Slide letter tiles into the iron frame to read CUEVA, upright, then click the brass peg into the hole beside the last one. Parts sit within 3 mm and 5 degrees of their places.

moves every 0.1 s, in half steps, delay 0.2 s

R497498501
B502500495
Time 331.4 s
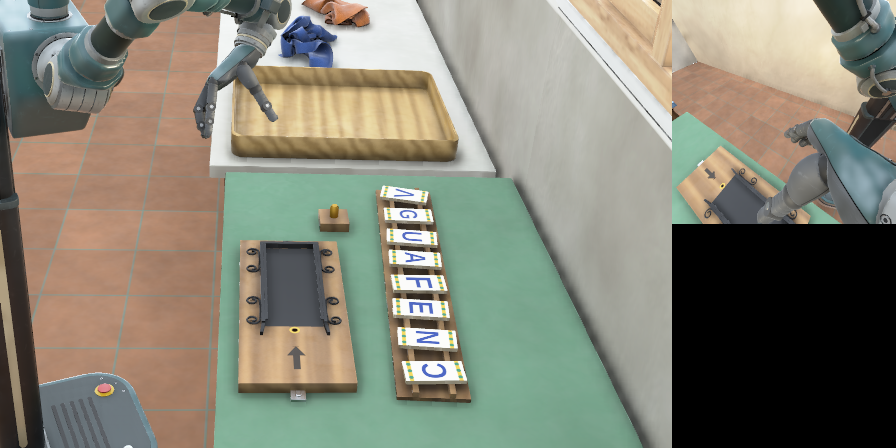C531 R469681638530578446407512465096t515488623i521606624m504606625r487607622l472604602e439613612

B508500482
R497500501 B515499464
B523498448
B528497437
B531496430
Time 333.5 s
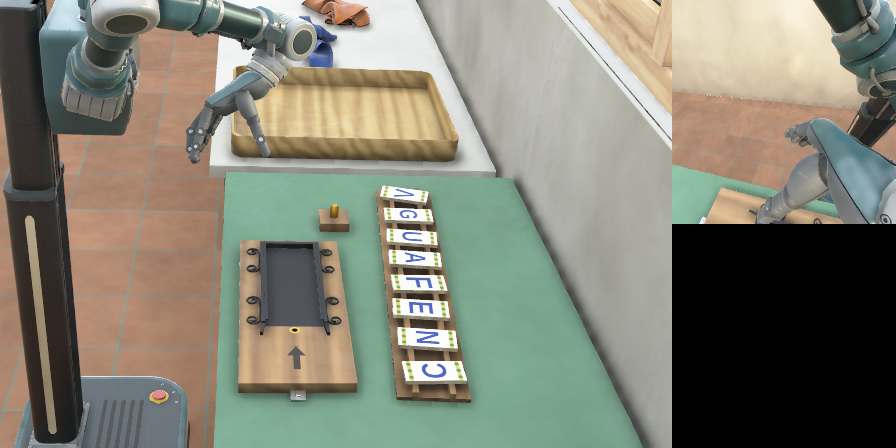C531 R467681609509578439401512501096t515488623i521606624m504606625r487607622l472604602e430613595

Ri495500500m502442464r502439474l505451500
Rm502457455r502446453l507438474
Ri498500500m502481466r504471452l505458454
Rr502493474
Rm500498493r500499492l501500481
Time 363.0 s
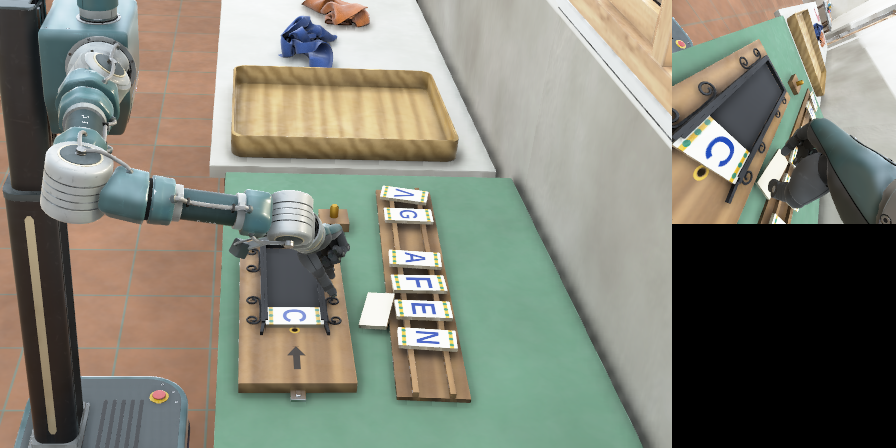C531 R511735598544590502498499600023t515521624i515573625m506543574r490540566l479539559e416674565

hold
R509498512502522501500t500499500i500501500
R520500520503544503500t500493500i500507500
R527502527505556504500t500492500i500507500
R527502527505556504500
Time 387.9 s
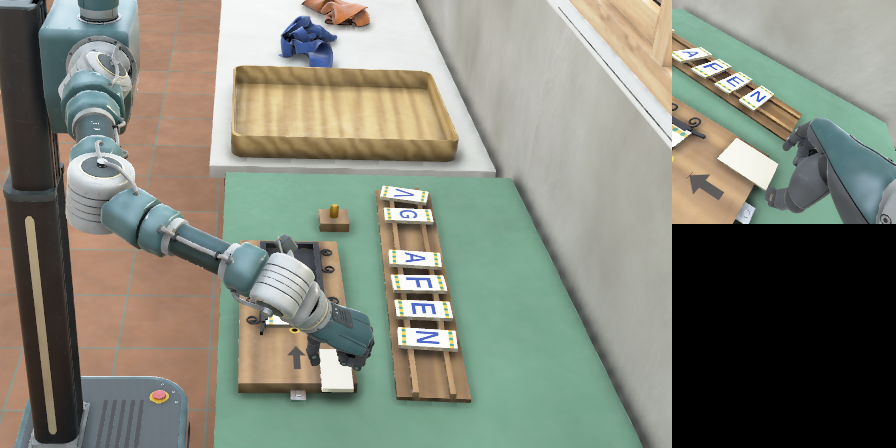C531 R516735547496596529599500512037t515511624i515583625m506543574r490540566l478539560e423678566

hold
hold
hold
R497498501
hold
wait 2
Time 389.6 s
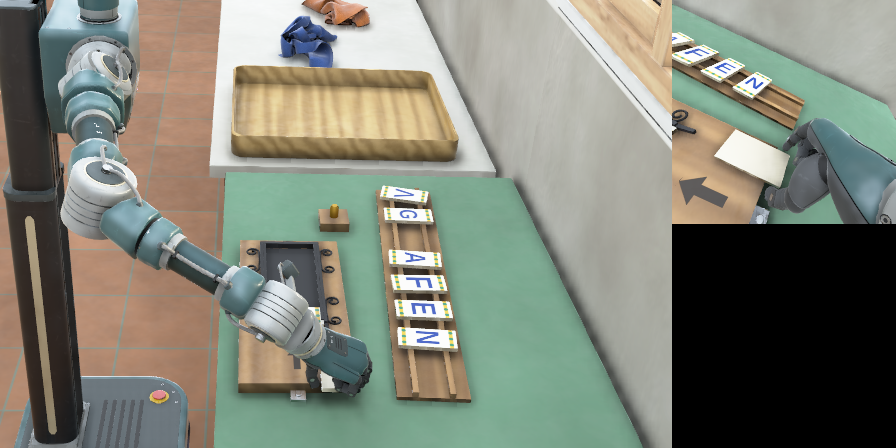C531 R516749549498595531600500505037t515511624i515583625m506543574r490540566l478539560e423681566

hold
hold
Rt500506500i500494500
Rt500511500i500489500
Rt500512500i500488500
Rt500501500i500498500
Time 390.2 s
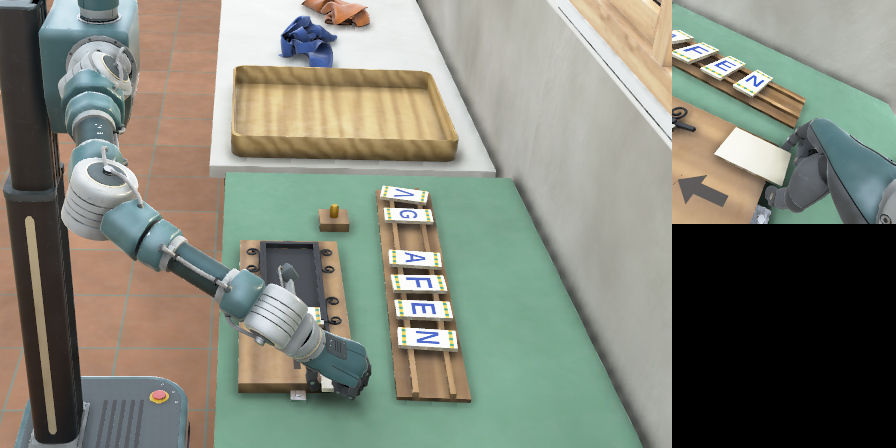C531 R516750549498595530600500505033t515514624i515579625m506543574r490540566l478539560e423682566

Rt501503499i501496499m500500497r500501498l501501498
Rr500500497
Rt500507499i501493499m500500497r500500497l501500497
Rm500500497r500500497l500500498
Rm500500497r500500497l500500498
Rm500500497r500501498l500501498
R497494503
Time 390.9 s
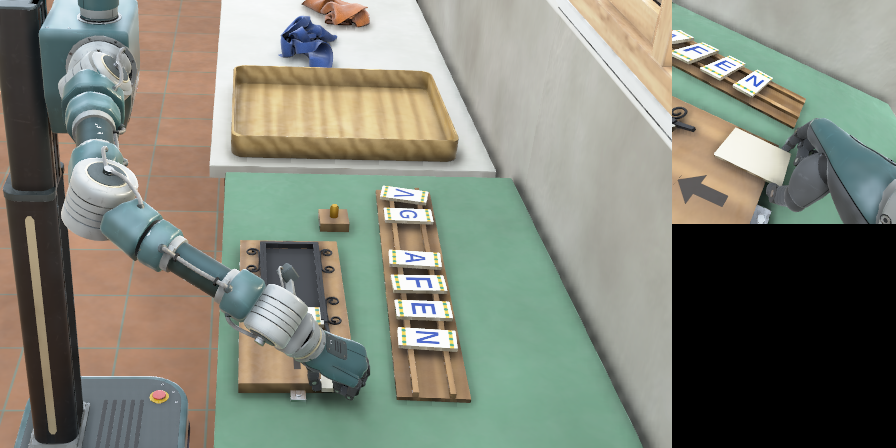C531 R516750549498595530600500505029t515516624i515577625m507544570r490540562l479539556e423681566

R497488503496500499500
R499480504492500499500m500501499r499501499l500501499
R498474506488500498500
R499470510485500499500
R498466512484500498500
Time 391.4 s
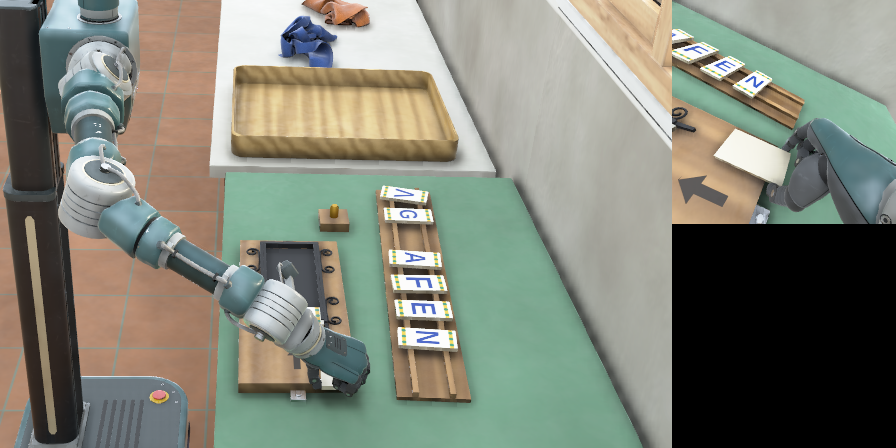C531 R516749549499596529600500505029t515516624i515577625m507544567r491541560l479540555e422680566

R498462516482500498500
R498460518479500499500
R498458525477500498500
R497460531477500498500
R498460535477500498500
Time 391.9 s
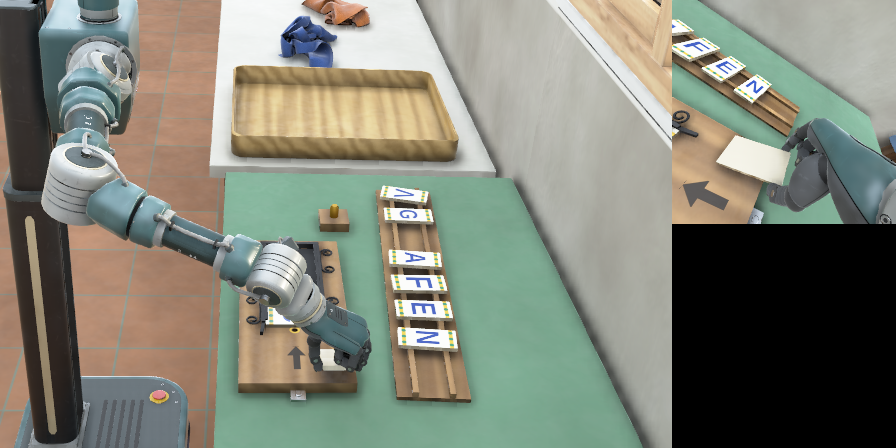C531 R516740551499599513600500505030t515516624i515577625m507544567r490541559l478541554e416674565

R496462541475500499500
R497462544473500499500
R496468547475500499500
R498470546477500498500
R496474547477500498500
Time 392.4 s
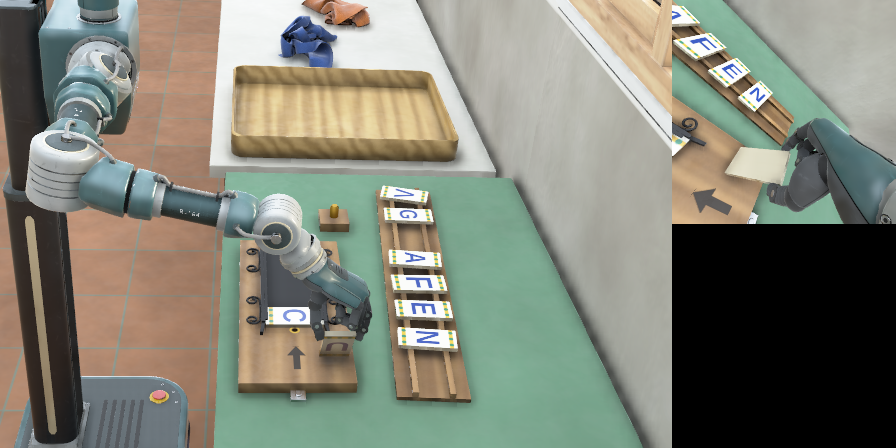C531 R516731559500600491600501505030t515516624i515577625m507544567r490541559l478541554e411669564

R497474544477500498500t502507500
R497476539482500498500
R499476533485500499500
R497476527489500500500
R498480518492500499500
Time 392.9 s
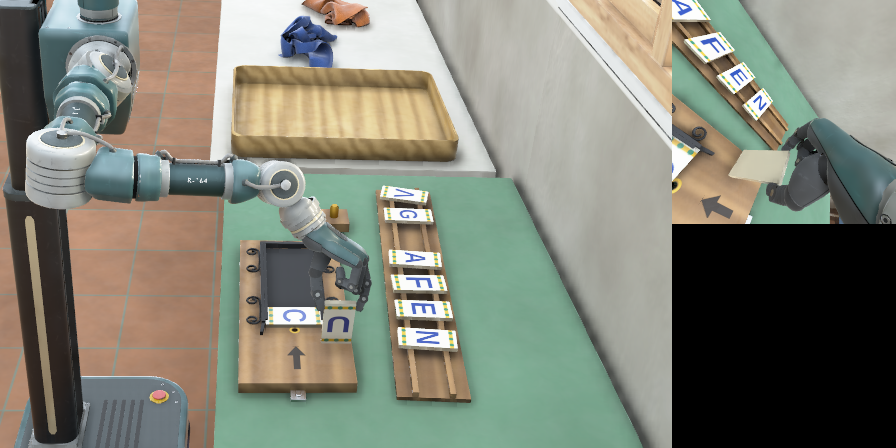C531 R515725569501596471600500505030t516516624i515577625m507544567r490541559l478541554e411668564

hold
Rt499507499
hold
hold
hold
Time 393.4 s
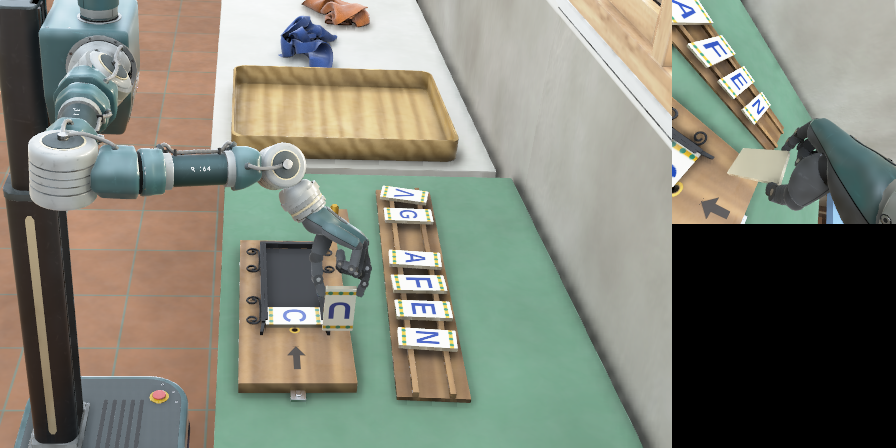C531 R515721572502594465600500505030t516516625i515577625m507544567r490541559l478541554e412669564

R487500495492500499500t500508499i500492499m500500499r500501499
R475504487481500500500t500509499i500491499m500500498r500501498l500500499
R464508476473500499500l500500498e473486499
R459510473467500499500m500500498r500501498
R458510470465500498500r500501498
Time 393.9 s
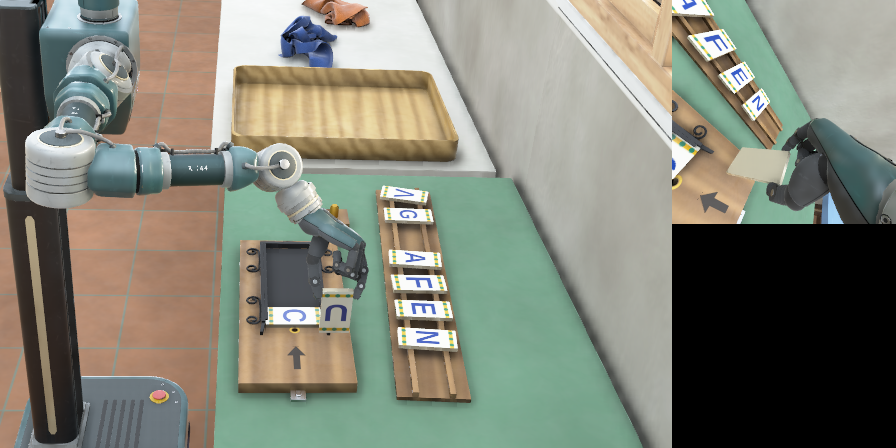C531 R513722571502592460600500505029t515516624i515577625m507544566r490542559l478541554e410668564

R455514471465498498500
R457516472465498498500
R460518475467500499500
R472520484477500498500
R486522493489500500500
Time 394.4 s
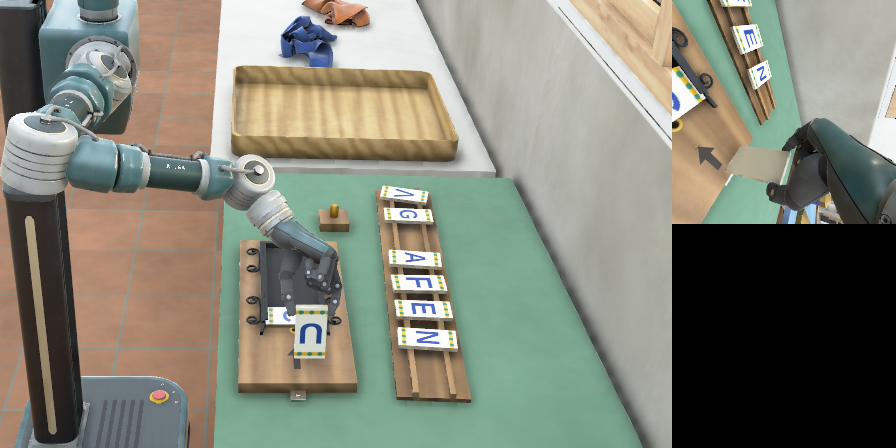C531 R503725561504575435600500506029t515516624i514577625m507544564r490543556l478541552e403663565

R494514498
hold
Ri502491499m500501499l500501499
R497498503
hold
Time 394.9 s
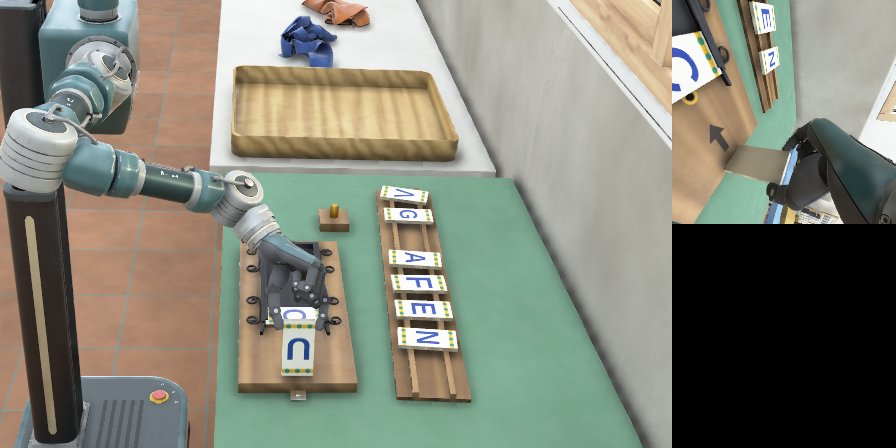C531 R499729558504568427600500505029t515516624i514576625m507544564r490543556l478541552e402662565

R499502504
R499504504
R498504512504500499500
R496500524506500500500
R497500533509500499500
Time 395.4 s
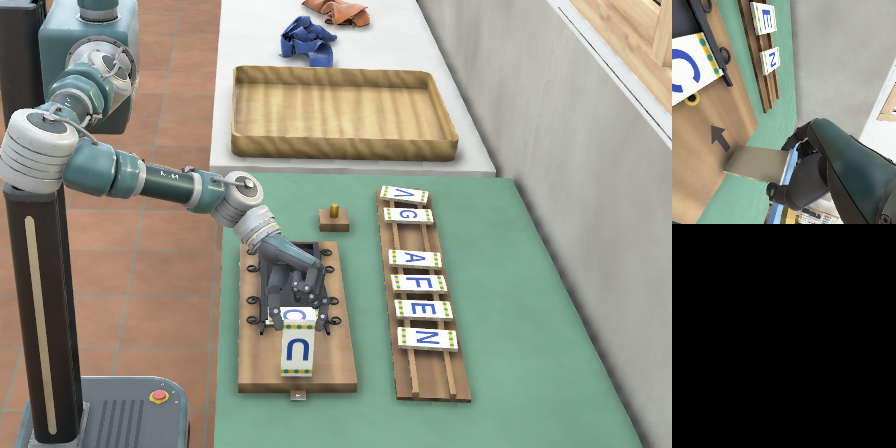C531 R499729559504568427600500505030t515516624i516577625m507545563r490543556l478542551e403662565

R498504535511500500500
R499508533510500501500
R497512533510500501500
R497516533510500501500
R497520531511500500500
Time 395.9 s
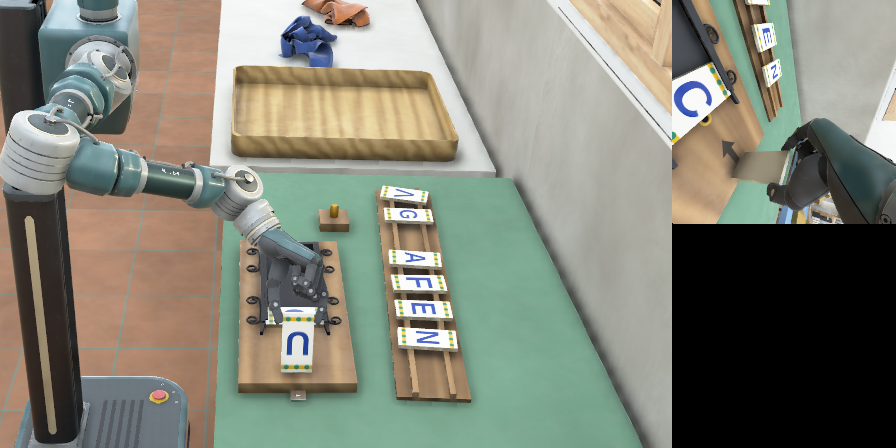C531 R499731566503574432600500505030t515516624i516576625m507545563r490543556l478542551e404663565

R498522529511500500500
R497524527508500501500
R498524525508500501500
R496524522510500501500
R498524518511500500500
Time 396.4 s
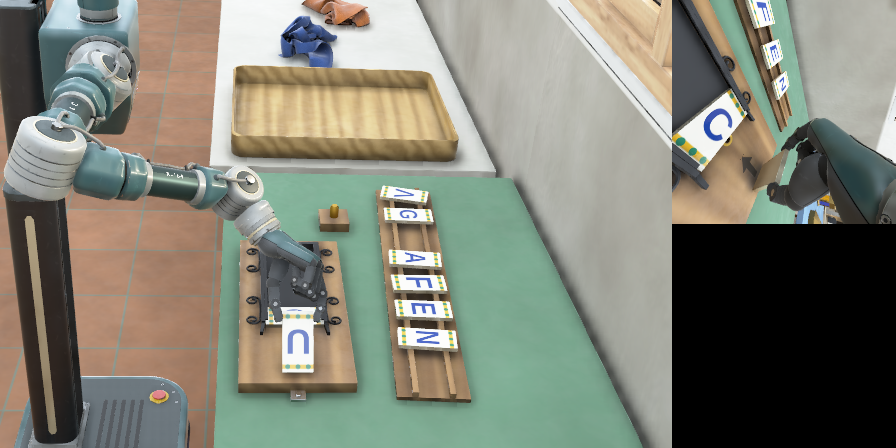C531 R498736573503579439600500505030t515516624i516576625m507545563r490543556l478542551e406665564

R497524514511500500500
R498524512508498501500
R497522509510498501500
R497522508510500501500
R499520504511500500500
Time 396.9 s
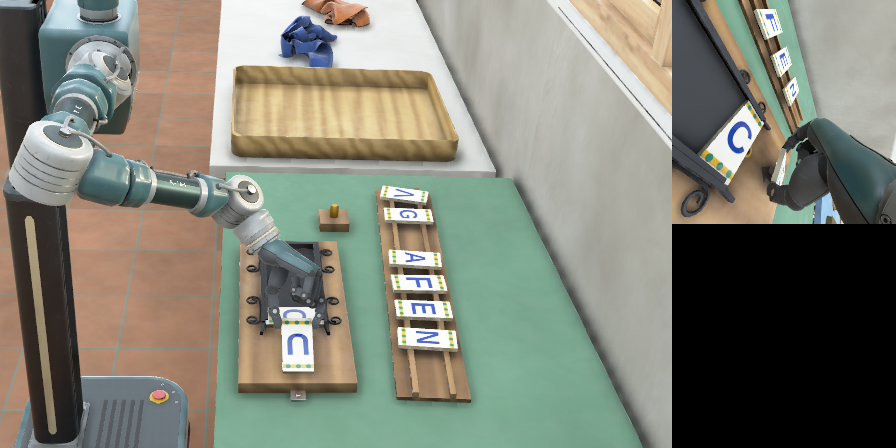C531 R498743578503584446600500506030t515516624i516576625m507545563r490543556l478542551e408667564

R499518504509500499500t502510499i500491499
R497512501509500499500
R497508501510500501500
R497506501510500501500
hold
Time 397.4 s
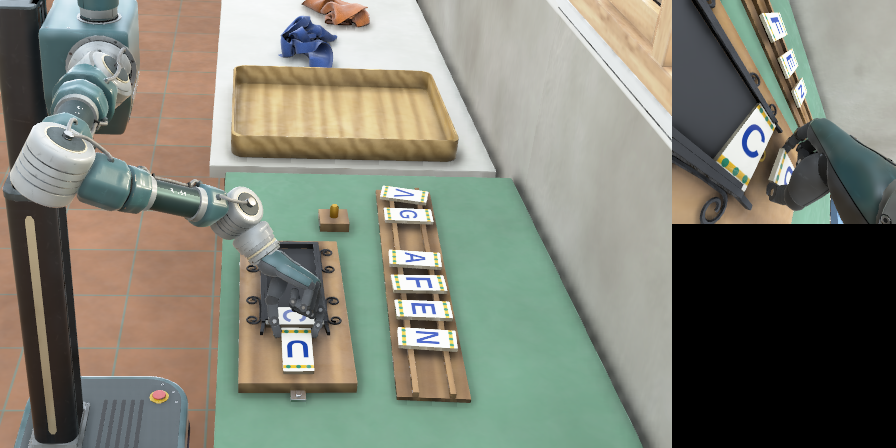C531 R498748579503588453600500506030t515516624i515577625m507545563r490543556l478542551e408667564

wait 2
Rt500505500i501495500
Rt499500500i500499500
Rt500499500i500501500
Rt500498500i500502500
Rt500498500i500502500
Rt500497500i500503500
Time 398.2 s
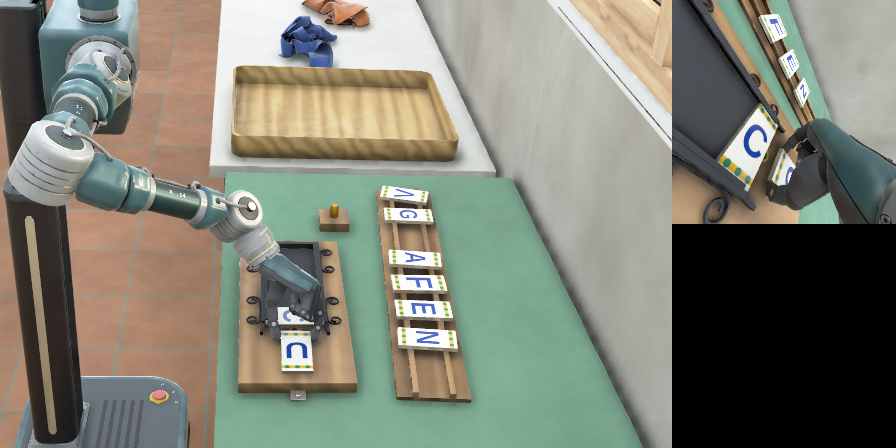C531 R498749579502591458600500506032t516515625i515578626m507545563r490543556l478542551e408667564

Rt500497500i500504500m500499505r500500503l500500502
Rm500499506r500500504l501498505
Rm500500506r500499503l501497505
Rt499499500m500500506r500498506l501498505
R497492501m500499505r500499504l500500503
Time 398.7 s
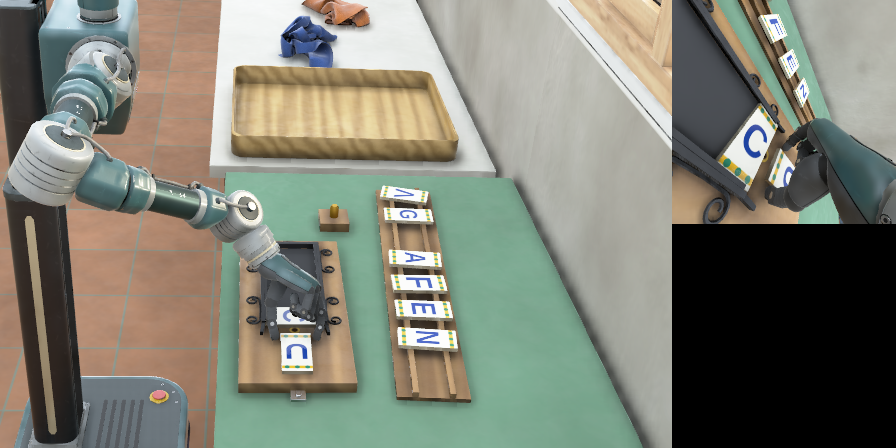C531 R498749579502591458600500506037t516512625i515582626m507544567r490543558l478541553e408667564

R497478501l500500502
R499452502r500500502l500500502
R499424502m500500501
R497428501l501500501
R497460501r500499501
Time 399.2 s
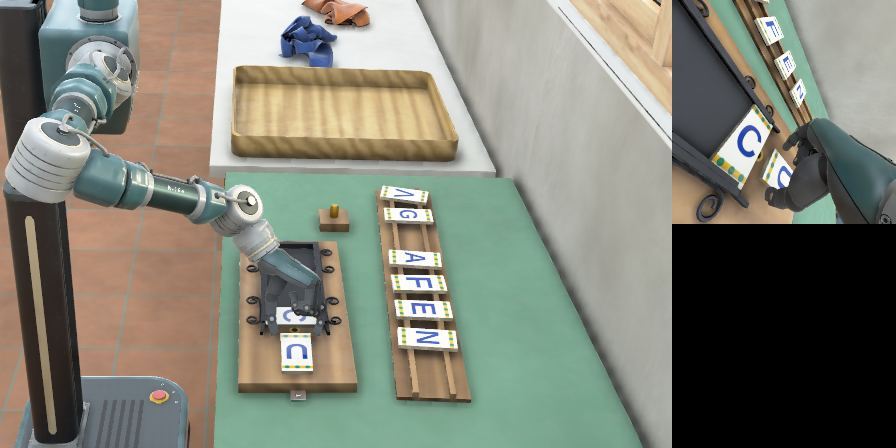C531 R498747579502591458600500506037t515511625i515583626m507544573r490542564l478540558e406665564

hold
hold
hold
R497498503
hold
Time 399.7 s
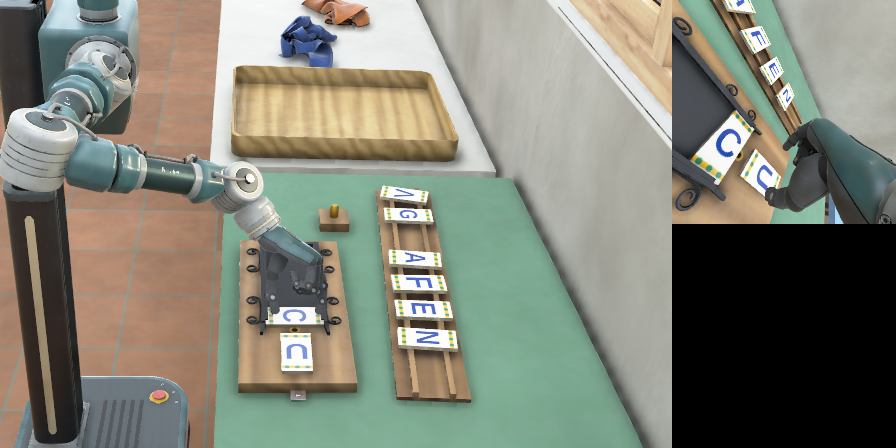C531 R498736579502591458600500506038t515511625i515583626m507544574r490540566l479539560e403662565

Rt500498500i500503500
Rt500491501i500511501
Rt500483500i500518499
Rt500481498i500518497
Rt501487497
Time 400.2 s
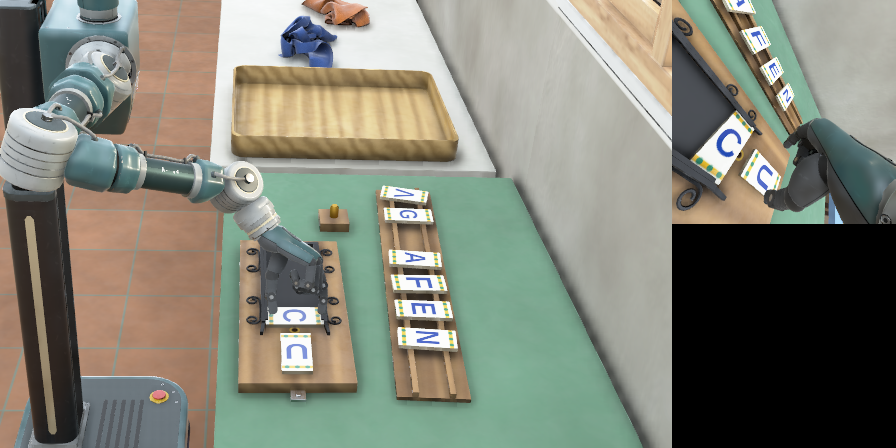C531 R498736579502591458600500506048t515505625i515591627m507544574r490540566l479539560e403662565

hold
hold
hold
hold
Ri501500500
hold
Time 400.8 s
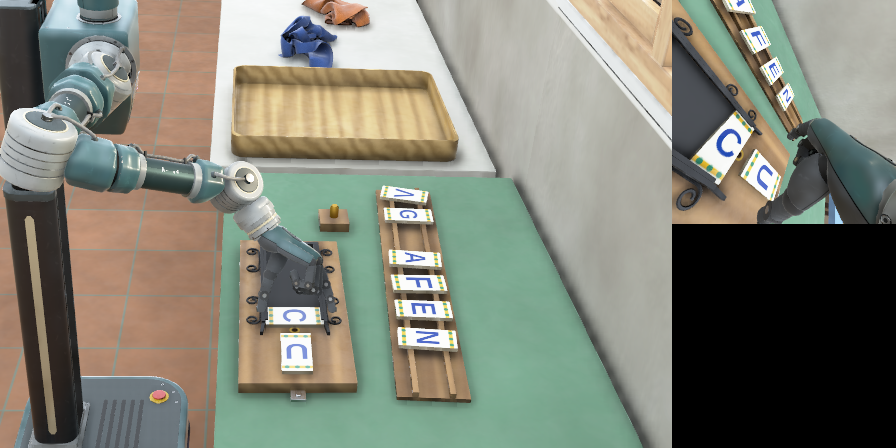C531 R498736579502591458600500506071t515488623i515605623m507544574r490540566l479539560e403662565

R498498499504500499500t499510502i500490502
R499498485516500502500t500515502i500484502e487494502
R498496470531502503500t500516498i500483495
R498494463540502502500t500512492i500487489
R498494463542502502500t500508491i500495492
R498494463540500502500t500502495i500498495
R501494468536500500500t500502498i500499500
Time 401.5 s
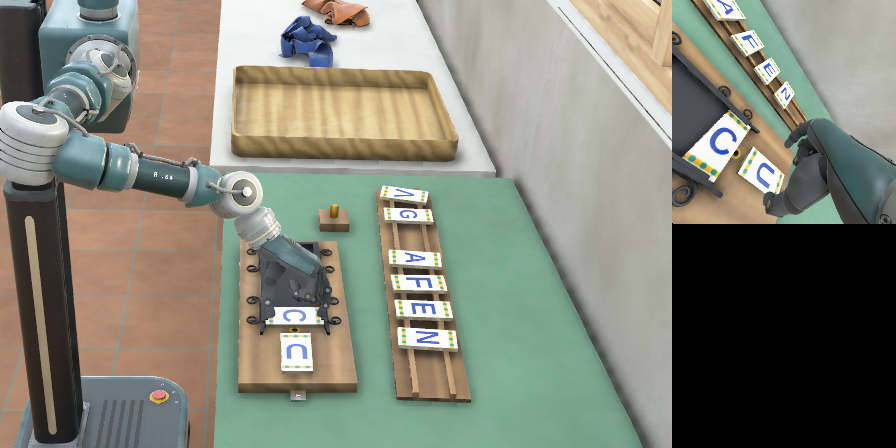C531 R498735574501597475600501505042t515507621i515584619m507544574r490540566l479539560e399659565

R499496480523500500500t500504499i500496499m500500499r500500499l500500499
Rt500501497i500501500m499500500r500500501l500499500
Rt500502499i500498499m500500499r500500499
Rt500505500i500495499m500500497r500500497l500500497
Rt500499499i500501499m500500501r500500501l500501500
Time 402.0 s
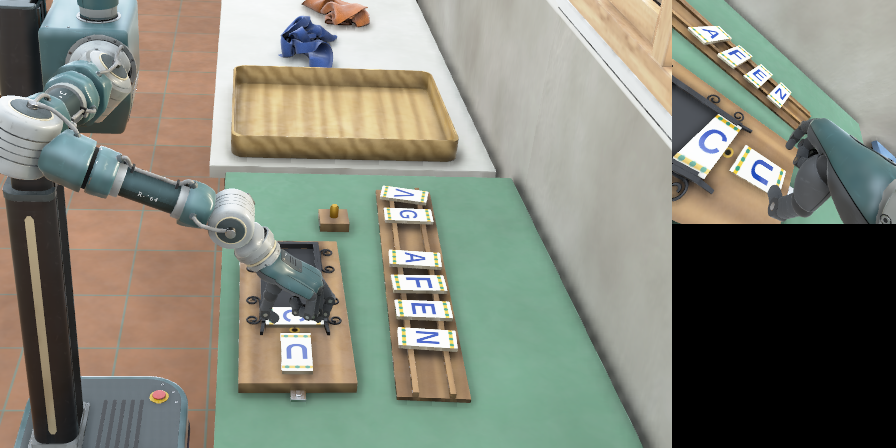C531 R498734568500600500600500505035t515512615i515581615m506544574r490540565l479539559e397658566

Rr500500502l500500501
R499500502m500500502r500500502
hold
R501500504
hold
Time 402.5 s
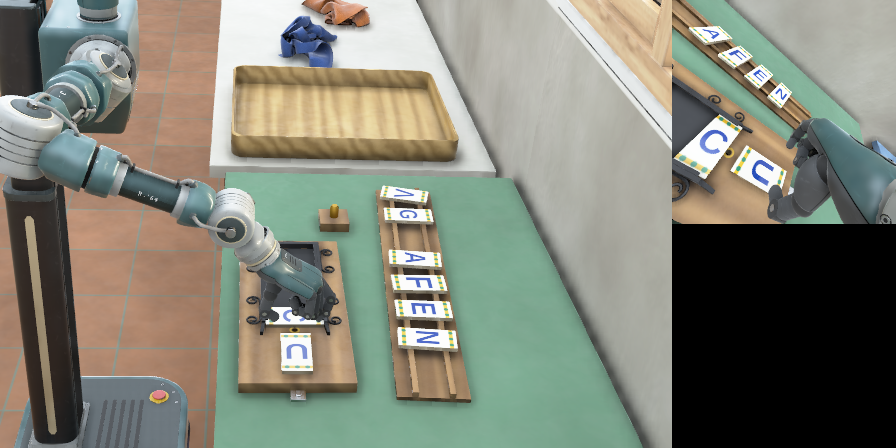C531 R498734569500600500600500505036t515511613i515582614m506544574r490540566l478539560e398658566

hold
R497500503
R499514504
R499530504
R500546506
R500552506
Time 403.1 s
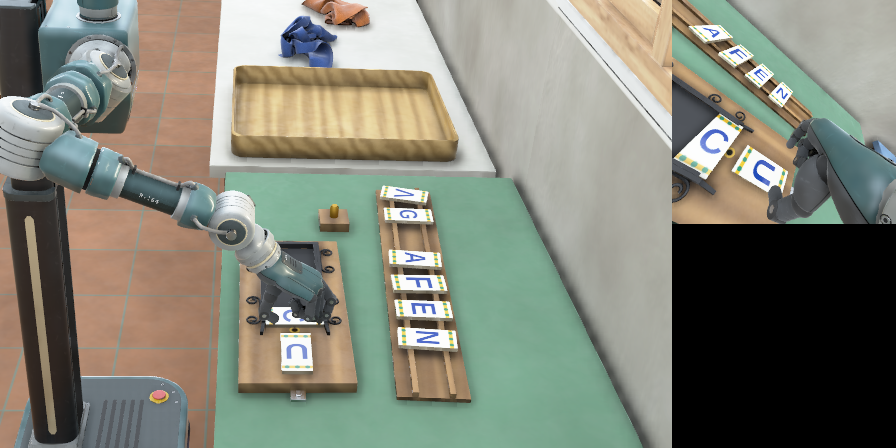C531 R498736569500600500600500505037t516511613i515583614m506544574r490540566l478539560e398658565

R500550506
R501544504
R499536504
R497526503
R499512504
